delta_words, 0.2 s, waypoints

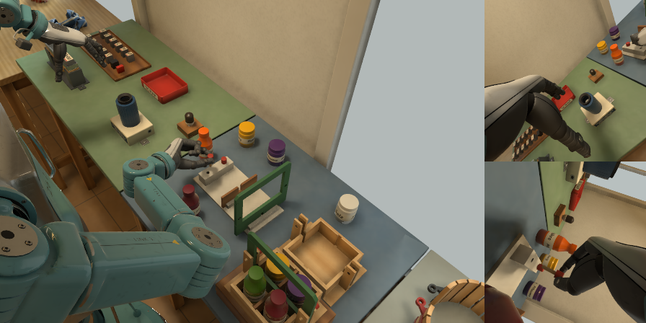R -79 731 669, 87 42 26, -27 -4 96, 3, tips 16 33 124, 16 59 125, 7 44 67. L -410 582 833, 0 100 0, -80 0 -60, 96, tips 15 12 123, 21 -106 124, 4 -106 125. Base. Camera 831, 1 75 67, 100 -1 0

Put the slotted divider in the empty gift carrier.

R right 26 up 42 away 8 tipaway 4 cw 2 tipleft 7 close 3t501510497i502490497m500500498 L right 0 B500500500
